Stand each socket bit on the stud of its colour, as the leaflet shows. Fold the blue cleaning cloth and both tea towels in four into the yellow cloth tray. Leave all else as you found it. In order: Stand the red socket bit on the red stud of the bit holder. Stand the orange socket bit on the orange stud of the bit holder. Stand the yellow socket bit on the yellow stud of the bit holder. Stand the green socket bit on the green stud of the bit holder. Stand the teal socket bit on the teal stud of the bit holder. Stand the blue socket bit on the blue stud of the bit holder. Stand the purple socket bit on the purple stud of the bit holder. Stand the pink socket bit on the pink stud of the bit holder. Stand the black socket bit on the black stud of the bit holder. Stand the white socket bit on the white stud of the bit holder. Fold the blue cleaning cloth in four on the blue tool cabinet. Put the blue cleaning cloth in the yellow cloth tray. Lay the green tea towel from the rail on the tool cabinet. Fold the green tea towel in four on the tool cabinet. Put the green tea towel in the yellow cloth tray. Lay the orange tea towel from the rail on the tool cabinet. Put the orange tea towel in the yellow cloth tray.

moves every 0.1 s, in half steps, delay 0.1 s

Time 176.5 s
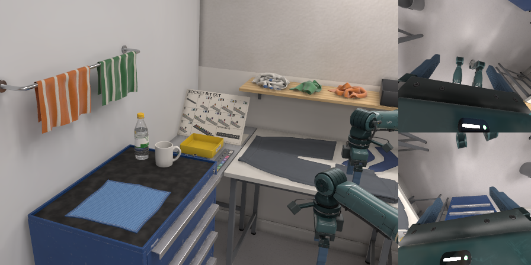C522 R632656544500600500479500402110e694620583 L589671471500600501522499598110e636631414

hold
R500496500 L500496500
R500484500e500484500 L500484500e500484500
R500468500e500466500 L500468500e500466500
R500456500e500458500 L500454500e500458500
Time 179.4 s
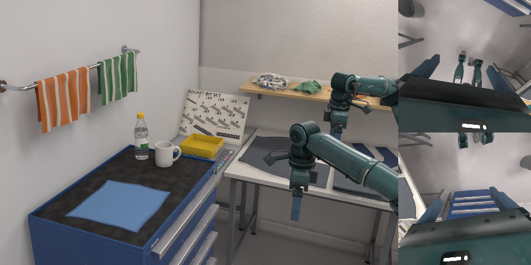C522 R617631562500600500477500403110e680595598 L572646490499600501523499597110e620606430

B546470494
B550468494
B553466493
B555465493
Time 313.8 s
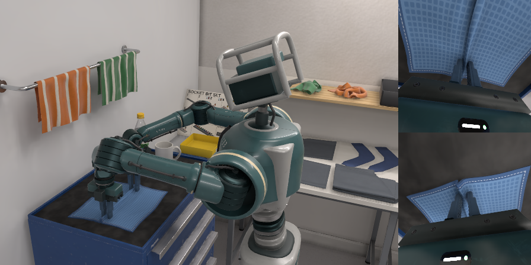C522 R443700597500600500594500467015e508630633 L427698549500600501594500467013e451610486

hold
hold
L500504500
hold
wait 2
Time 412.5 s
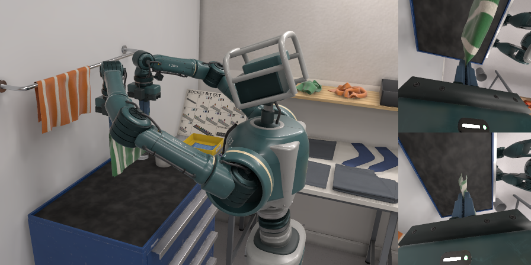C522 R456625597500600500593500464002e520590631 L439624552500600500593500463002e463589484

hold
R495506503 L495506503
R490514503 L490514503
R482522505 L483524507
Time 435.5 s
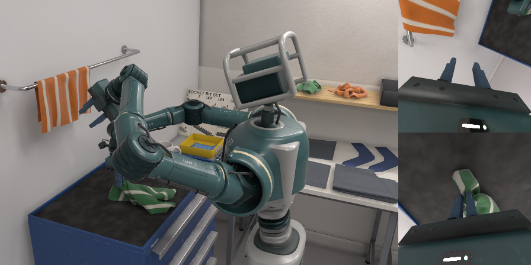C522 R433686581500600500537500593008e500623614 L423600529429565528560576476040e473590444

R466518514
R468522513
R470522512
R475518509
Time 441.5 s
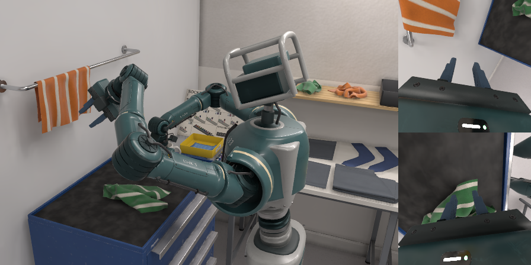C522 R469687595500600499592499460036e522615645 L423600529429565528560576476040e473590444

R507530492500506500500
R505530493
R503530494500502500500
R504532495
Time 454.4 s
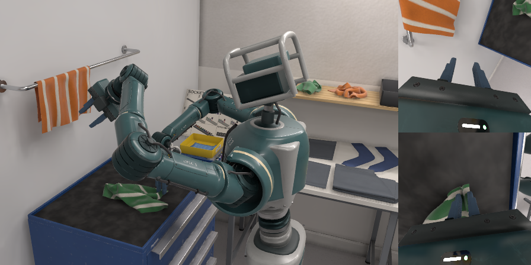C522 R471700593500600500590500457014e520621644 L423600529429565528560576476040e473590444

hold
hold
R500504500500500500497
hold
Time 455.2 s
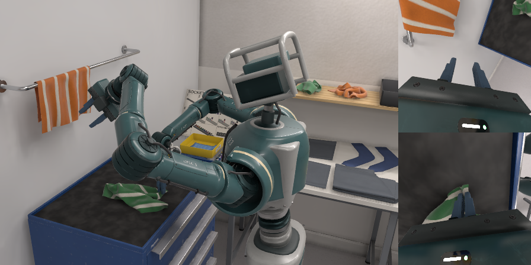C522 R471700593500600500590500457002e520621644 L423600529429565528560576476040e473590444

R503504501500500500504
hold
R500504500500500500495
hold
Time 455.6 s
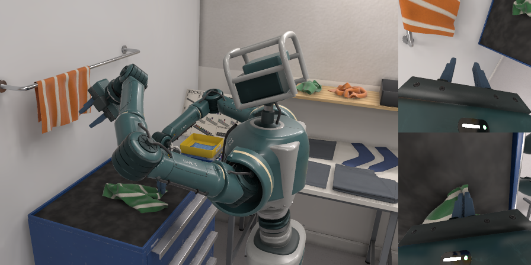C522 R471700593500600500590500457002e520621644 L423600529429565528560576476040e473590444

hold
hold
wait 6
R502500504 L506518503499500494500
R501494506 L515538508494500485497
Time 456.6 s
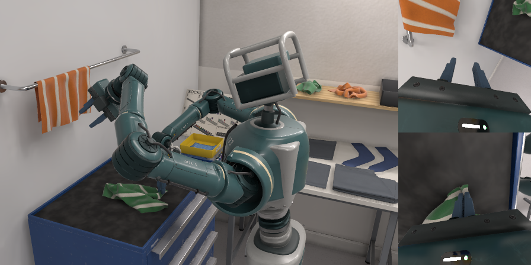C522 R471700593500600500590500457002e520621644 L423600529429565528560576476040e473590444

R502484508 L526560511490500478500e493498513
R503476510500498500500 L534576513489500472500e489500517
R503474514 L538580516487500468500e485504522
R502474517 L537580519487500468500
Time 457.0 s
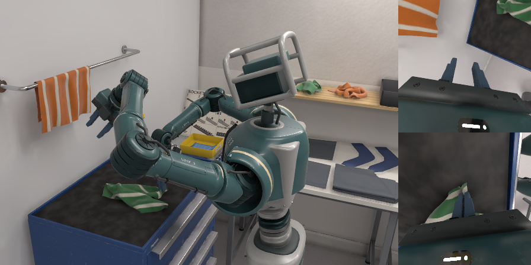C522 R471697594500600500591500458002e522619645 L428612531440576524571564472037e472590446

R501472520499498498500 L536578521488500470500
R503468523 L537576523489500472500
R505468527500498500500 L539574527490500473497
R505466531500496500500 L540572528490500473500
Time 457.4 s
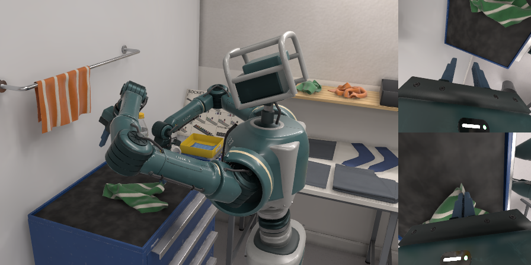C522 R472690599501600499591499459002e525616648 L436629536459590516584544467037e467592453

R504466532 L538572529490500473500
R505466531500498500500 L538570532490500473500e480514547
R505466531 L539570534491502475500e482514551
R505468531500498500500 L540566536490502478500
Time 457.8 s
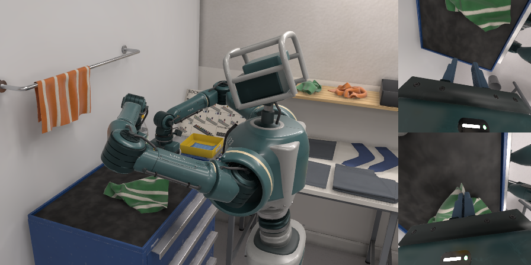C522 R473683606500600499592499461002e531613651 L445646543479597509591523464034e462595463

R504468532500496500500 L540564537491500480500
R504470532 L539562538494500480500
R503476526 L530550531494500485500
R502484517 L523534522496500488500
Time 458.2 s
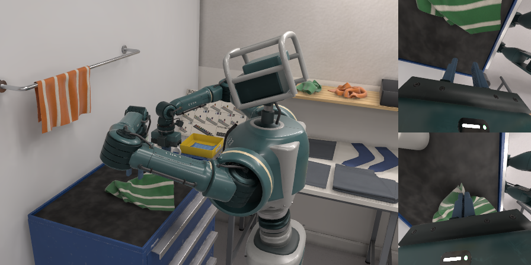C522 R474675613500600499593500463002e536611654 L454660551495600503593506463034e458600474

R503492510 L513518511
L502506504499500498500
hold
hold
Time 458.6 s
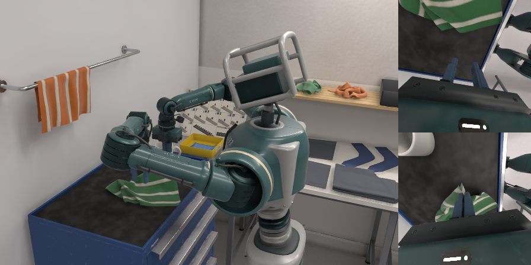C522 R475673615500600499593499463002e538611655 L457665554500600500593500463034e457603479

hold
L507506505500498500500
L513514511500496500500
L519522519500494500500
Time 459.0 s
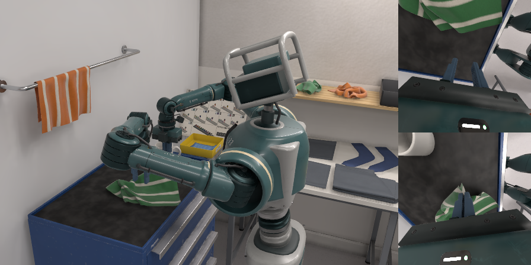C522 R475673615500600499593499462002e538611655 L458666555500600500593500464034e457603480

L523526526500492500500
L526530527500492500500
L529532528502492499500e503498535
L530532530502492499500e522450545
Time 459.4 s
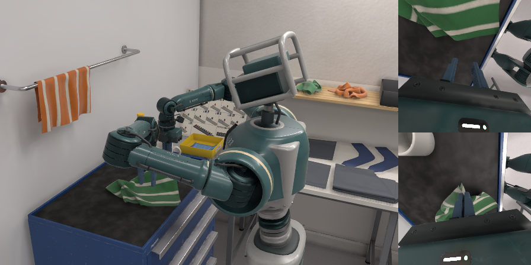C522 R475673615500600499593499462002e538611655 L463672560500600500595500469034e457605485

R500500500 L528528526500490500500e541418560
R500500500500498500500e499492498 L525528525500490500500e548422565
L525530525500492500500e549440567
L524532523500490500500e549454567
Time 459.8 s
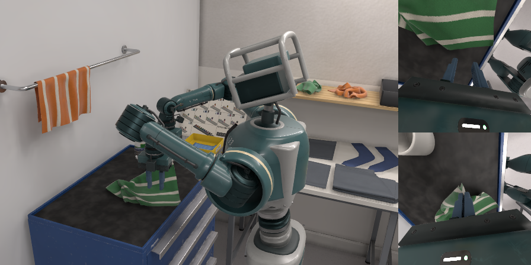C522 R474673615500600499593500463002e538610654 L469679566500600500597500476034e464591498

L526532523500490500500e548468563
L526532523500488500500e547478561
L527534520500488500500e547486561
L527536520500488500500e546492559
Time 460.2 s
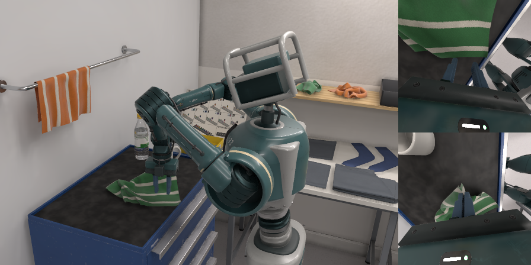C522 R474673615500600499593499463002e538610654 L474686571500600500599500485034e475584512

L524534519500488500500e540498553
L519528515501490502500e533502541
R500500500 L513520511501494502500e524502528
L507510505e512502514
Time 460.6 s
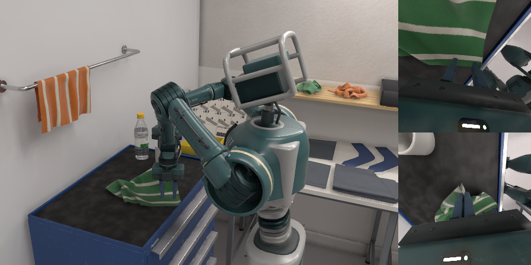C522 R474673615500600499593499463002e538610654 L479693575499600500600501493034e484583524

Le504500503
hold
L500500500
hold
L500504500
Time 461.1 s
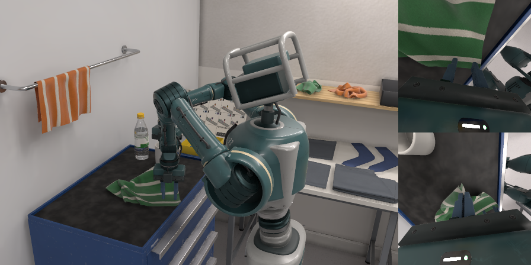C522 R474673615500600499593499463002e538610654 L479694575499600500600501493034e485583526

L502510499501502497500
L502516499
L501520497500504500500
L502518499
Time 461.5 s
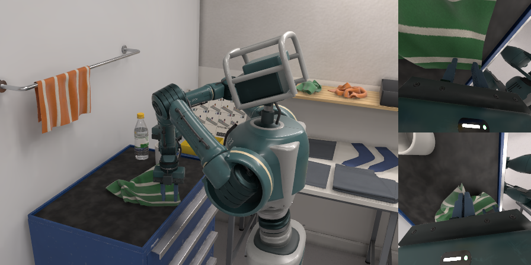C522 R474673615500600499593499463002e538610654 L479697575501600501600499492034e484585526

L502512499500502500500
L500506500
hold
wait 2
L499502498499500498497
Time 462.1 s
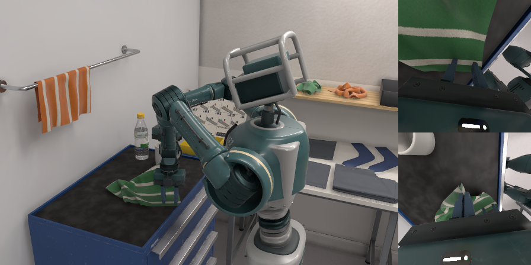C522 R474673615500600499593499463002e538610654 L480699575500600501600500490034e484586527

hold
hold
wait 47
L502504499500500500497
hold
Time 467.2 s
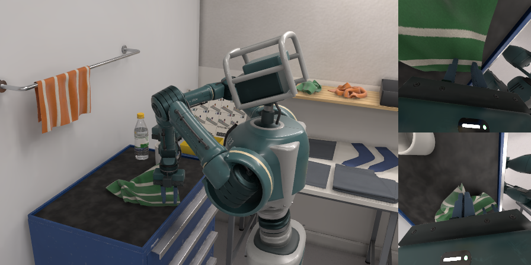C522 R474673615500600499593499463002e538610654 L480699575501600500600499491031e484587527

L502502499500502500497
hold
hold
hold
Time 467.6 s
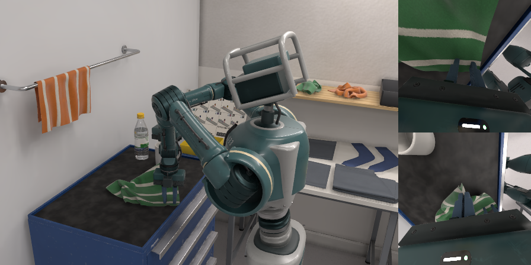C522 R474673615500600499593499463002e538610654 L480699575500600500599500490025e484586527

L500502500500500500497
L500502500500500500509
hold
hold
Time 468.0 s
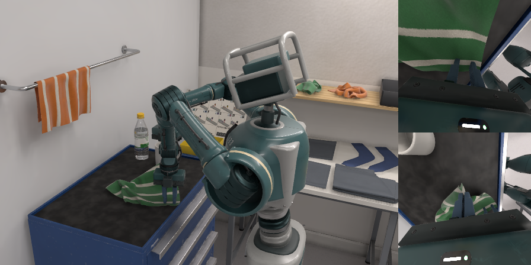C522 R474673615500600499593499463002e538610654 L480699575500600501599500490024e484586527

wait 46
L500502500499500498497
hold
L502502499500500500497
hold
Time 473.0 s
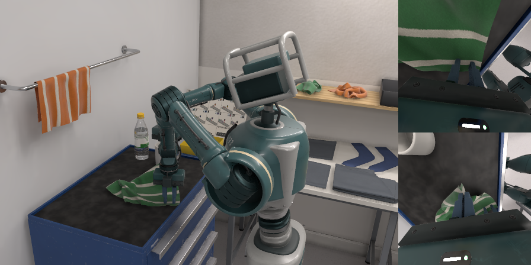C522 R474673615500600499593499463002e538610654 L480699575501600500599499490018e484587527

hold
hold
L500502500500500500497
L500502500500500500509
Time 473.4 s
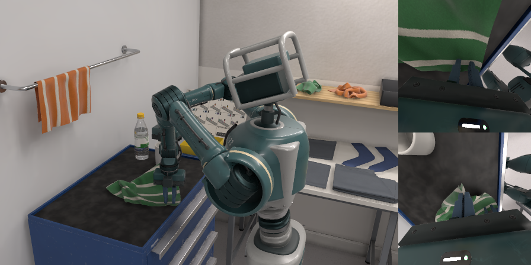C522 R474673615500600499593499463002e538610654 L480699575501600500599500490016e484586527

hold
hold
L500502500500500500497
hold
hold
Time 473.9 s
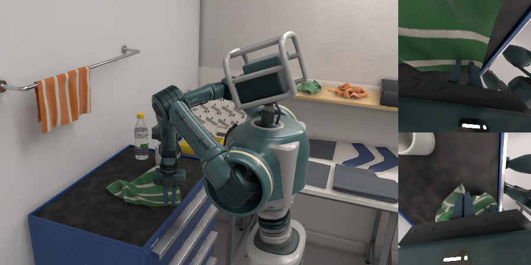C522 R474673615500600499593499463002e538610654 L480699575500600500599500490017e484586527

L500502500500500500497
hold
hold
L500502500500500500497
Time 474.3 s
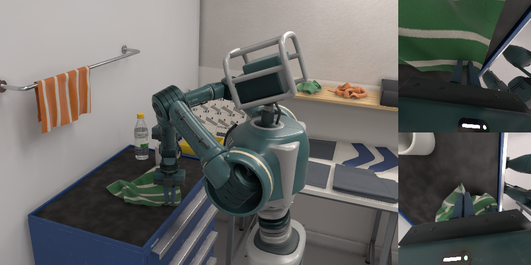C522 R474673615500600499593499463002e538610654 L480699575500600500599500490012e484586527

hold
hold
hold
L500502500499500498497
hold
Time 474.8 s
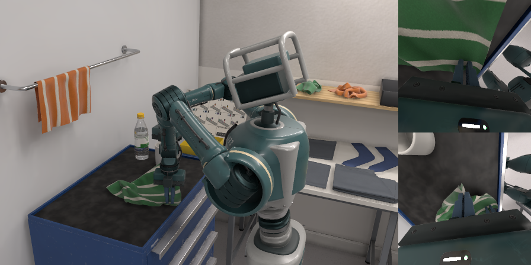C522 R474673615500600499593499463002e538610654 L480699575500600500599500490008e484586527

L500502500500500500508
hold
hold
hold
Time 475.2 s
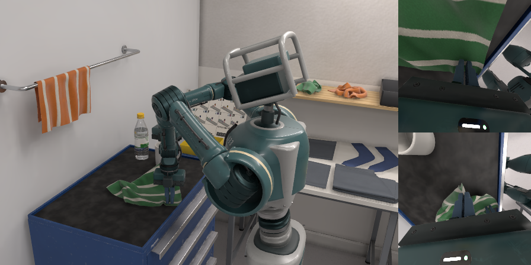C522 R474673615500600499593499463002e538610654 L480699575501600500599499490006e484587527

L500502500500500500497
hold
L500502500500500500505
hold
hold
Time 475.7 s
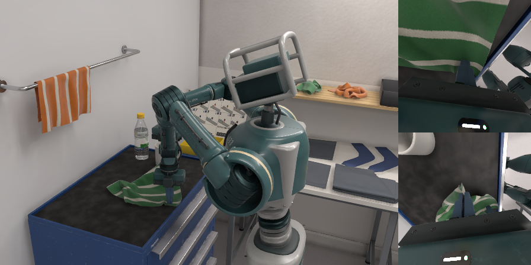C522 R474673615500600499593499463002e538610654 L480699575501600500599499490000e484587527

hold
L500502500500500500495
hold
hold
hold
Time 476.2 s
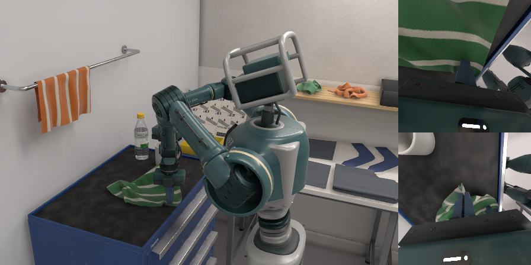C522 R474673615500600499593499463002e538610654 L480699575501600500600499490000e484587527

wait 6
L500498500
L500494500500502500522
L499488503500504500500
L497482504501504502538
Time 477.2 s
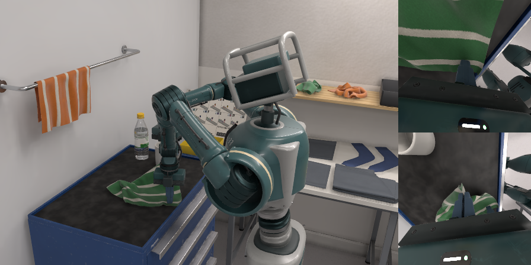C522 R474673615500600499593499463002e538610654 L480698575501600500599499489003e484586527

L497484504503504501500
L499488503
hold
hold
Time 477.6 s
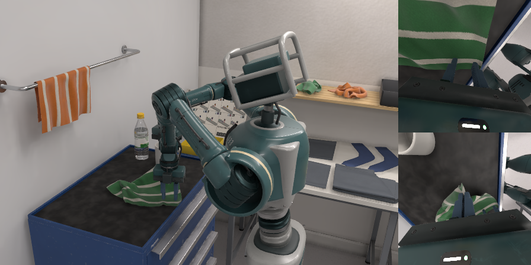C522 R474673615500600499593499463002e538610654 L479695576500600501599500487038e484584526

hold
L500506500
L501510502497500499500
L503516501
L503518501
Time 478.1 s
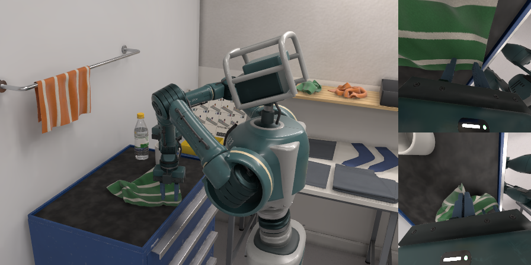C522 R474673615500600499593499463002e538610654 L480696576500600500599500487038e484585526

L502516499
L500512500
L500506500
hold
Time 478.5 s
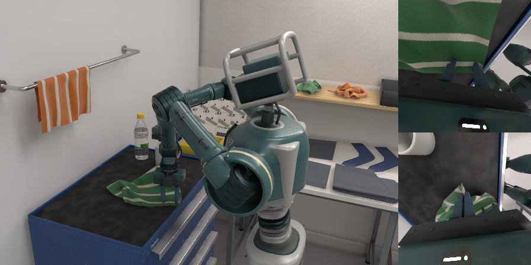C522 R474673615500600499593499463002e538610654 L480699576500600500599500487038e484587528

hold
hold
L500506500500502500497
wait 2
L502506499499500498497
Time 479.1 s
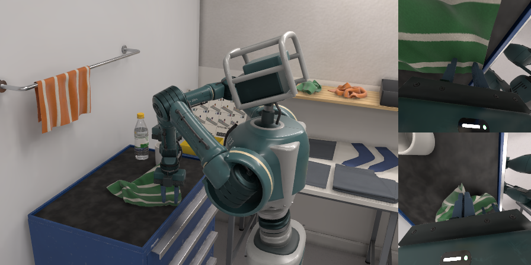C522 R474673615500600499593499463002e538610654 L480699576500600500599500486035e484587528

hold
hold
L502506499500500500497
hold
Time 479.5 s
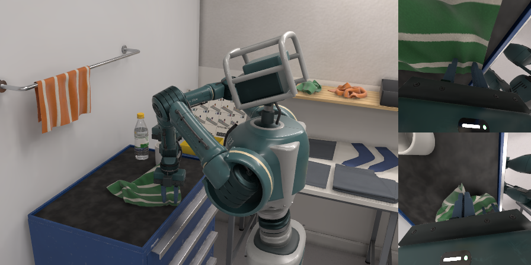C522 R474673615500600499593499463002e538610654 L480699576500600500599500486032e484587528

hold
hold
L502506499499500498497
L502506499499500498508
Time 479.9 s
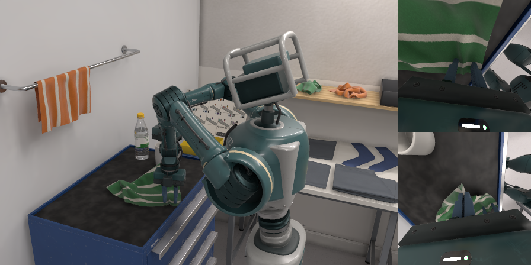C522 R474673615500600499593499463002e538610654 L480699576500600500599500486027e484587528

hold
hold
L499506498500500500497
hold
L502506499500500500497
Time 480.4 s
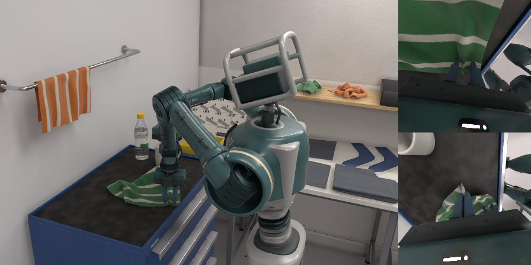C522 R474673615500600499593499463002e538610654 L480699576500600500599500486025e484587528

hold
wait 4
L500506500499500498497
L500506500499500498497
L501506497500500500497
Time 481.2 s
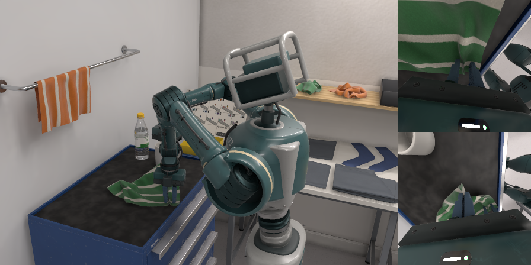C522 R474673615500600499593499463002e538610654 L480699576500600500599500486019e484587528

hold
hold
hold
L502506499499500498497
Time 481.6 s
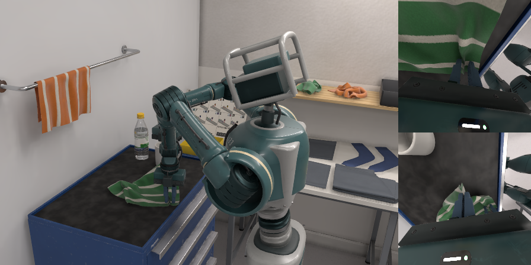C522 R474673615500600499593499463002e538610654 L480699576500600500599500486016e484587528

L502506499499500498508
hold
hold
L499506498500500500496
hold
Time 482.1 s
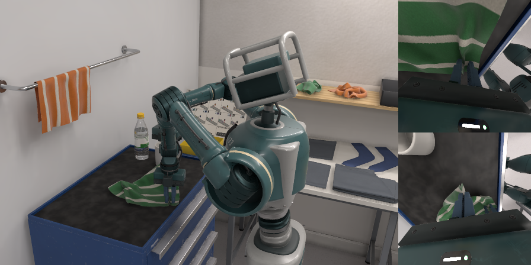C522 R474673615500600499593499463002e538610654 L480699576500600500599500486014e484587528

hold
hold
L502506499498500501495
L502506499498500501495
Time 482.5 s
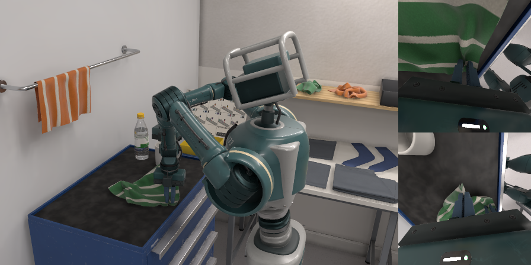C522 R474673615500600499593499463002e538610654 L480699576500600500599500486007e484587528

hold
hold
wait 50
R500498500 L499494498
R499494498 L495482496501502497500
